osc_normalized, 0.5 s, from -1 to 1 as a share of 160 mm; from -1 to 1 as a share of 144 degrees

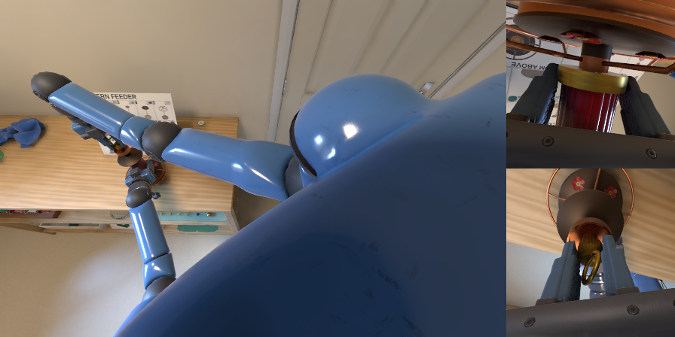R 712 6 1093, 0 0 -100, -35 -94 0, 26. L 712 7 929, 88 -29 -38, 31 95 0, 65. Base. Camera 77 -49 1584, 34 -37 -86, -73 -68 0

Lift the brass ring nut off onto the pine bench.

[0.002, -0.006, 0.084, 0.000, 0.001, 0.000, 0.99, 0.000, 0.000, 0.000, 0.000, 0.000, 0.000, -0.15, 0.000, 0.000, 0.000]
